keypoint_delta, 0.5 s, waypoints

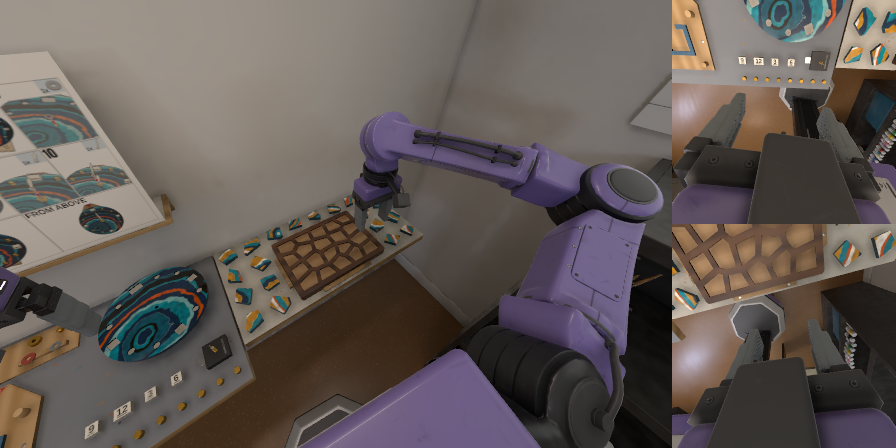R 88 394 389, 0 100 0, 86 0 50, 60. L -388 319 91, 0 100 0, 90 0 43, 94. Base. Camera 631, 0 73 69, 100 0 0

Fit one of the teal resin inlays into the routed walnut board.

R500499499500501501500501501 L500500500 B528503626
